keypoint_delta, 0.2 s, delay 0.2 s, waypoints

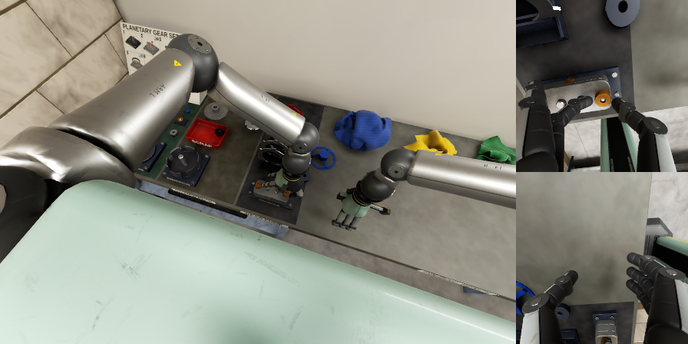R 304 703 210, 0 100 0, -32 0 -95, 73, tips 0 -46 145, 23 45 147, 0 45 147, -23 45 147. L 104 699 283, 0 100 0, 83 0 -55, 27, tips 0 24 145, 23 -89 140, 0 -21 146, -23 -87 141. Base. Head 19 62. Camera 1637, 0 88 47, 100 0 0

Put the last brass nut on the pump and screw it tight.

R499500500504500504501501496t500500500i500500500m500500500r500500500 L499500500512500543493500457t500501500i500491494m500498500r500488491 B500500500
